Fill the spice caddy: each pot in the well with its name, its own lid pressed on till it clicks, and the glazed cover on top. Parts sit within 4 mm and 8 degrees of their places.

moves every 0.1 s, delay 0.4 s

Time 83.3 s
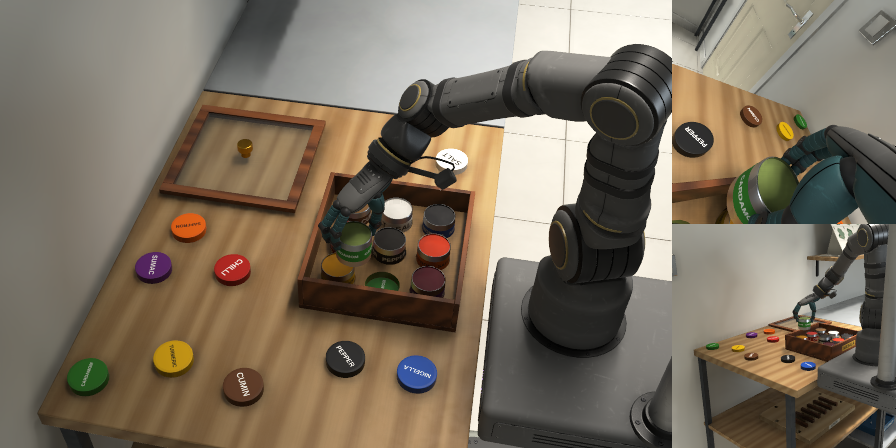C546 R506734470492600496414491450045t514510605i517569605m503567605e578650442

hold
hold
hold
hold
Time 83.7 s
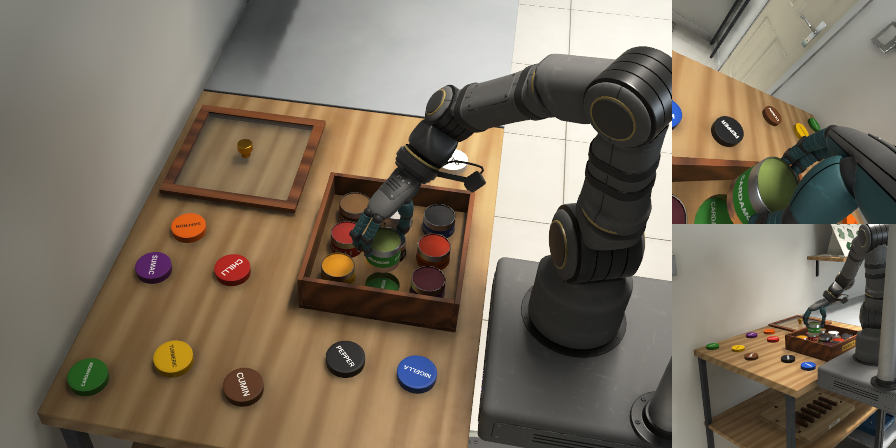C546 R514740471493600495417491445045t514510605i517569605m503567605e578650441

R499514503
R499528504
R499536503
R499534502
R499528501
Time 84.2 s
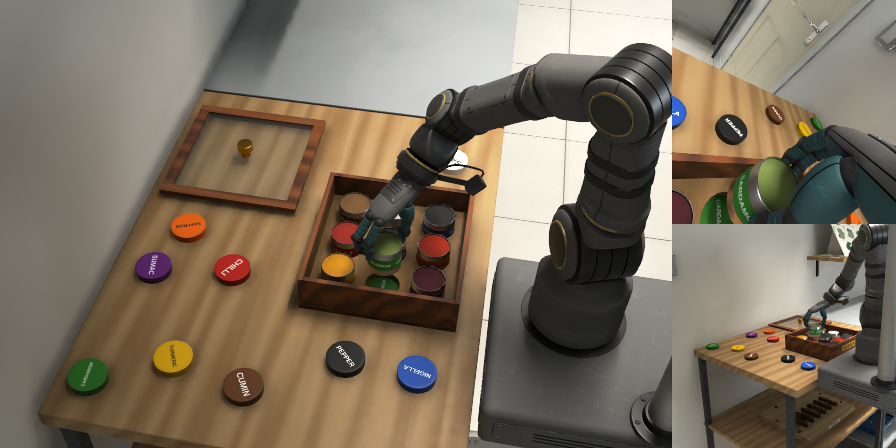C546 R514741471493600495417492445045t514510605i517569605m503567605e578650442

R499522500
R500518500
R500514500
R500509500
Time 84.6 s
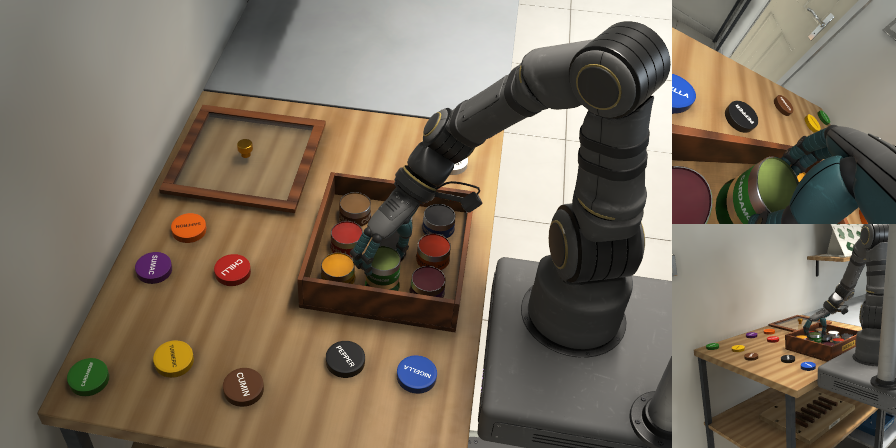C546 R514752472493600495417491445045t514510605i517569605m503567605e577650453

hold
hold
hold
R500500501t500516498i500490499m500493499
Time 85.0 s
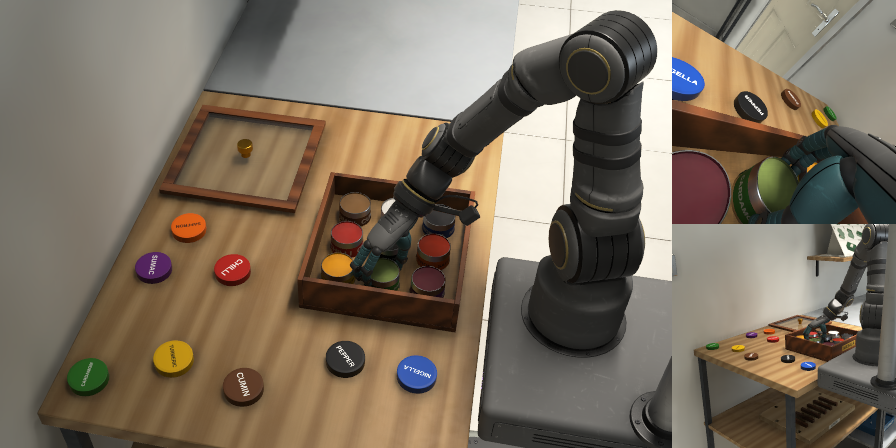C546 R514757472493600495417492445045t514510605i517569605m503567605e575651461

R500499501t500506500i500497500m500497500
Rt500499500i500501500m500501500
R499498501t500499500i500501500m500501500
R499496501t500498500i500502500m500502500
R499491500t500498500i500502500m500502500
R500481500t500494500i500506500m500506500
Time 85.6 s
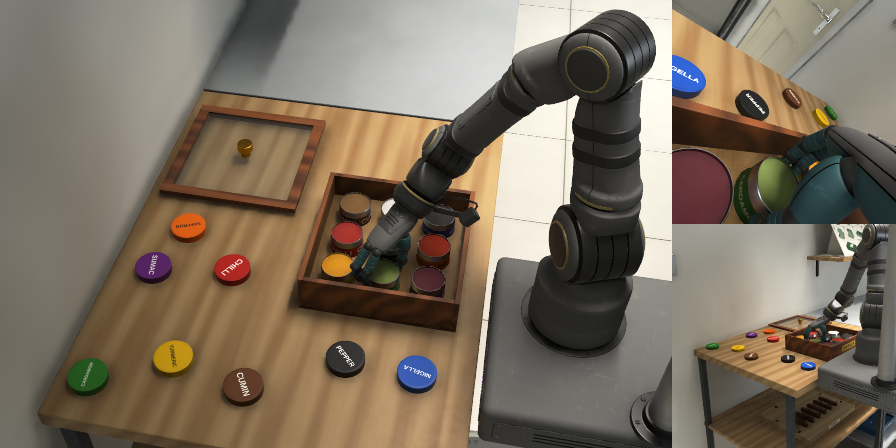C546 R514758472493600495417492445046t514510605i518569605m503567605e575651462

R498470500t500490500i500510500m500511500
R491458502t499489500i500511500m500512500
R479453504501498500500i500507500
R462463507501497499500
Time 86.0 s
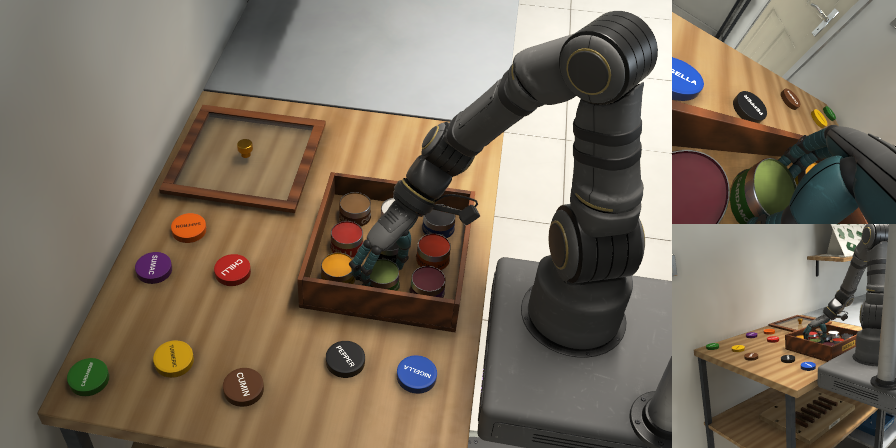C546 R514757472493600495417492445050t514508605i518571605m503570605e575651461

R447478509501495498500
R437495512501495498500e482511563
R432505513501495498500
R431511513502495499500
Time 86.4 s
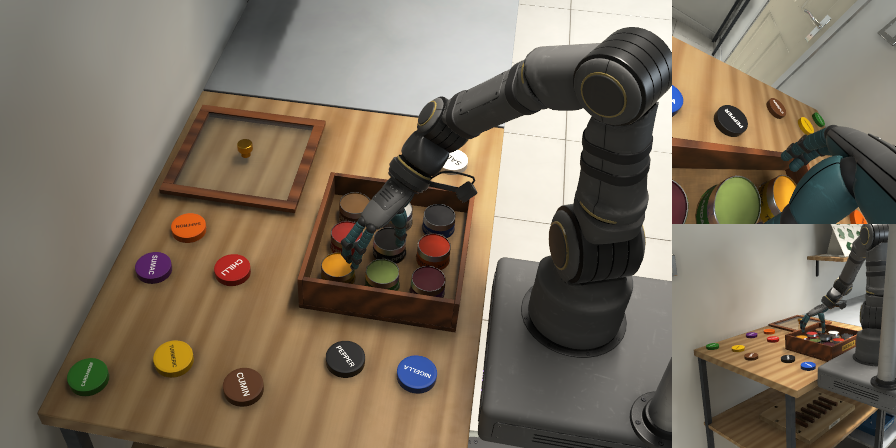C546 R511744472493600496417492444074t513496605i518583605m503582605e577650450

R430514513502495499500
R430516512502495499500
R431518512502495498500
R434524512502495498500
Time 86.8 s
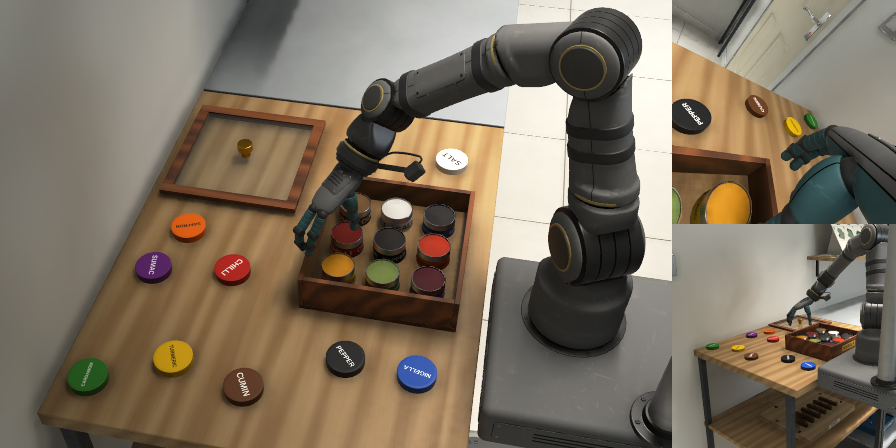C546 R492741476497600497421495439075t513495605i518583606m503583605e573652464

R440531511502495499500
R453537508502496499500
R468539506
R483534503
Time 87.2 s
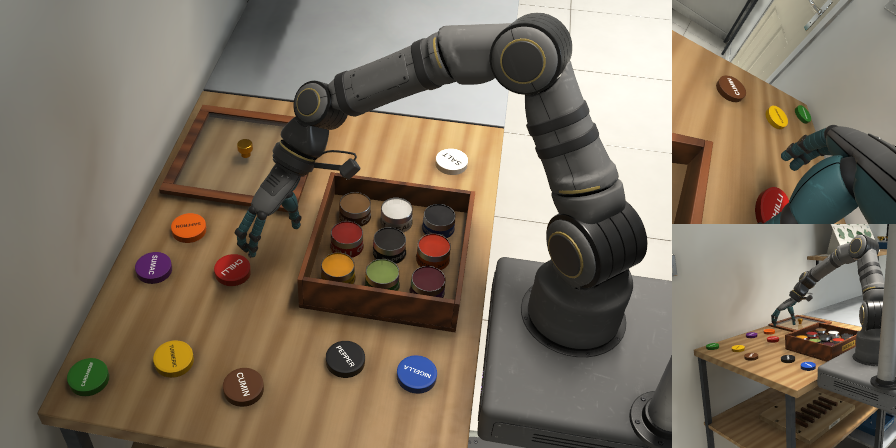C546 R470746480499600498424498435075t513495605i518583606m503583605e558663480

R492526502
R497516500
hold
hold
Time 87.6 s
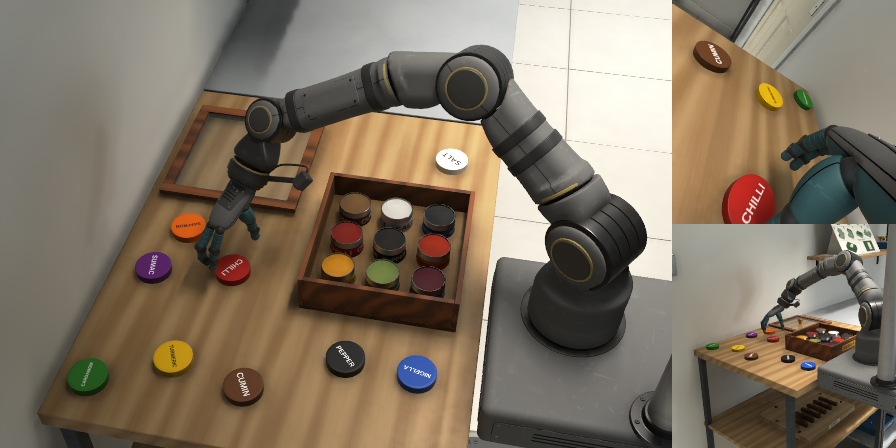C546 R455757483501600500427500432075t513495605i518583606m503583605e543677485

hold
hold
R501507500t500502500i500498500m500498500
R502514500t500504500i500496500m500495500
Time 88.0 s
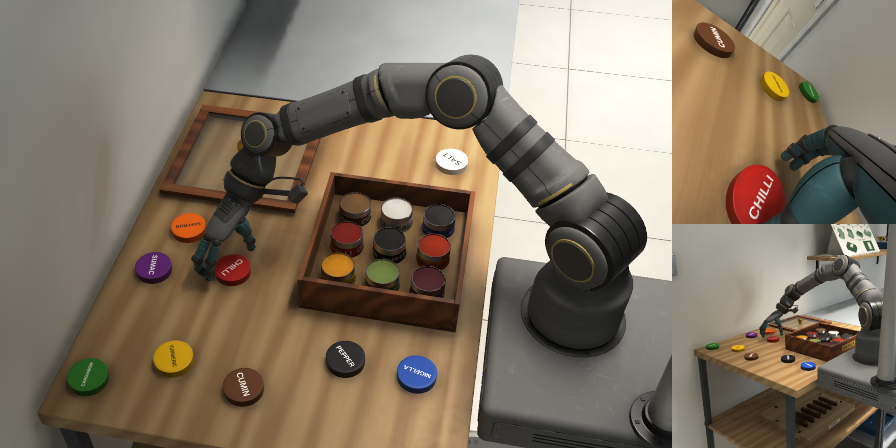C546 R454762483500600500427500432075t513495605i518583606m503583605e540682486

R502515500i500496500
R501510500t500504500i500496500m500495500
R500505500t500504500i500496500m500495500
Ri500496500m500495500
Rt500504500i500496500m500495500
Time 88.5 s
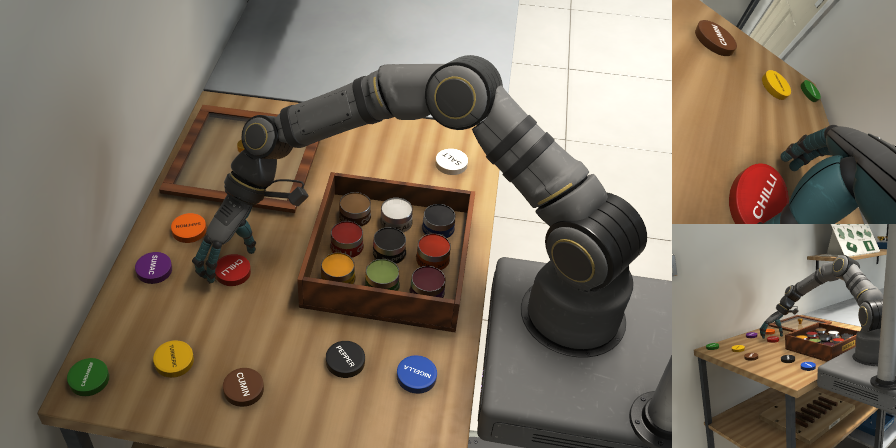C546 R454764483500600500427500432071t513497605i518581606m503581605e540683486

Ri500496500m500495500
Rt500503500i500496500m500495500
Rt500503500i500496500m500495500
Rt500499500i500492500m500499500
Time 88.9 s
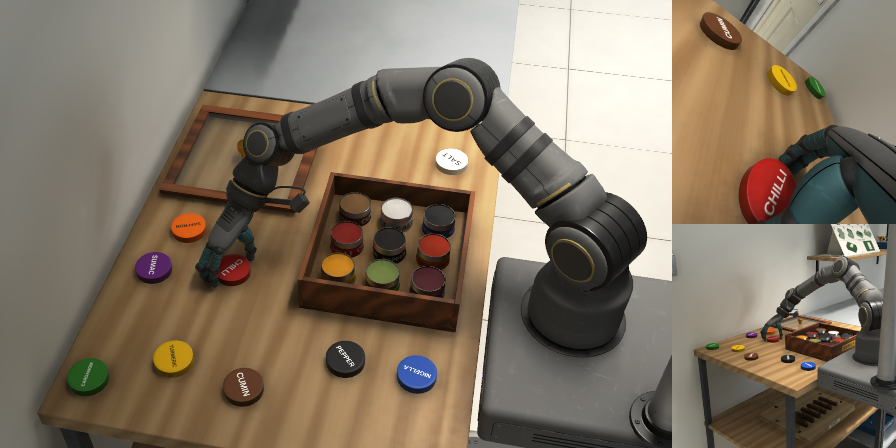C546 R455767483500600500427500432061t513502605i518576606m503575605e539684487

Rt500502500i500499500m500499500
Rt500511500i500496500m500497499
Rt501521498i500492499m500494498
R500496500t501522498i500489499m500493499
R501490500t501522498i500487499m501491499
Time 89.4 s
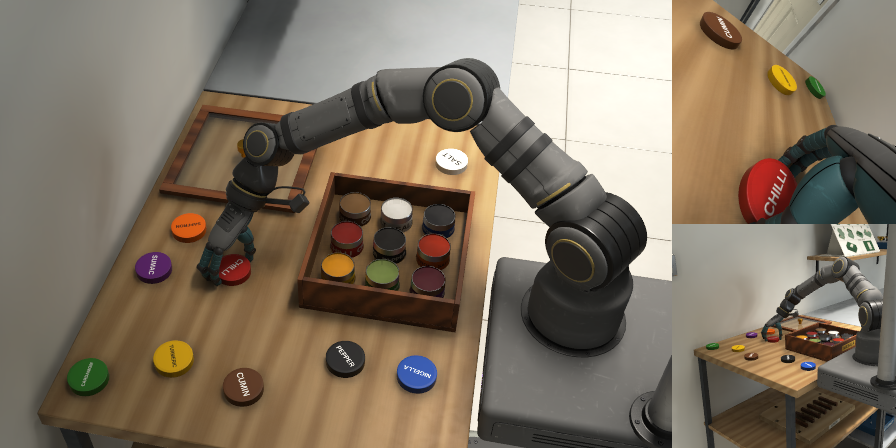C546 R455767483500600500427500432054t513504605i518571606m503570606e539684487

R502480501i499486498m501490498
R504470501
R512460503t501521497m500490498
R523454504
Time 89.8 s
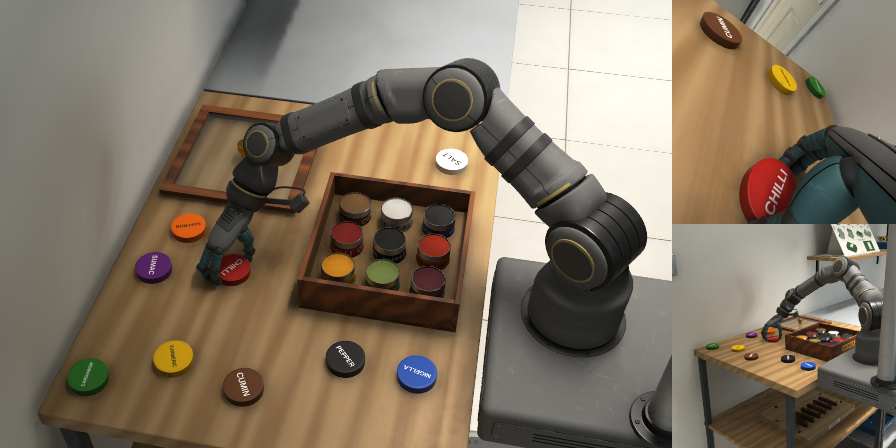C546 R455766483500600500427500432051t513506605i518571605m503570605e539684487

R537457508
R549466510
R557478512
R562487513
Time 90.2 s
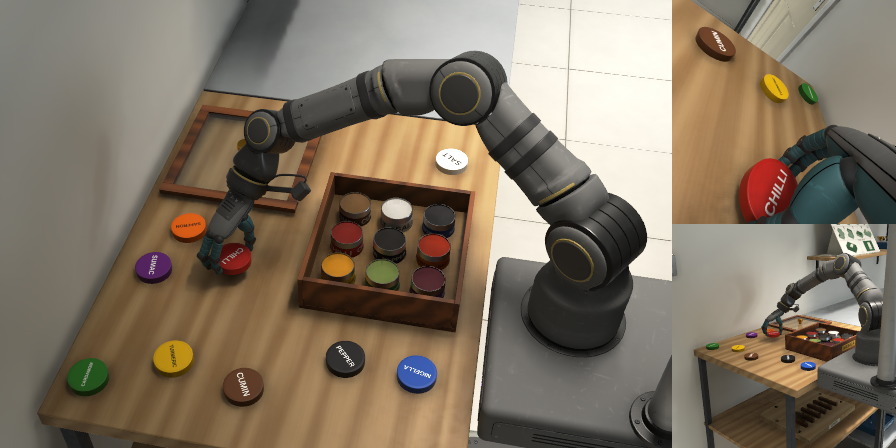C546 R456759483500600500427500432051t513506605i518570605m503569605e542679486

R564493513
R565496513
R561498512
R554501511
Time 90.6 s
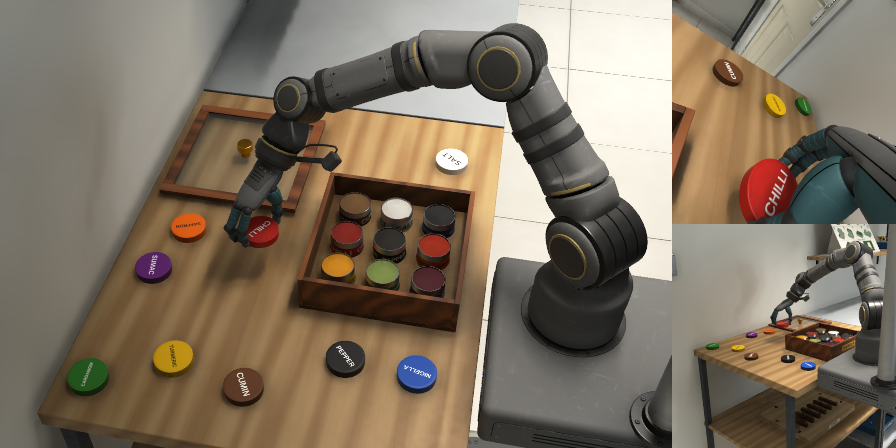C546 R469747486499600500427500432051t513506604i518569605m503569605e554668484

R541505509
R527508506
R515509503
hold
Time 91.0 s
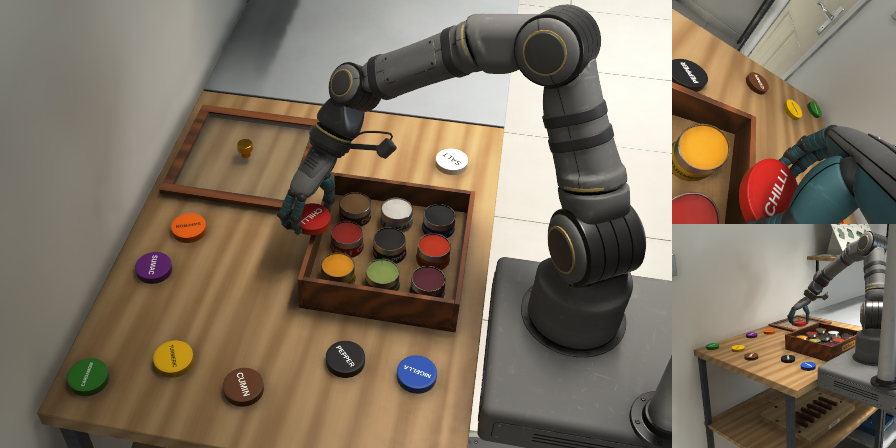C546 R489745490499600500427500432051t513506604i518569605m503569605e567659479

hold
hold
hold
R497508497504500496500
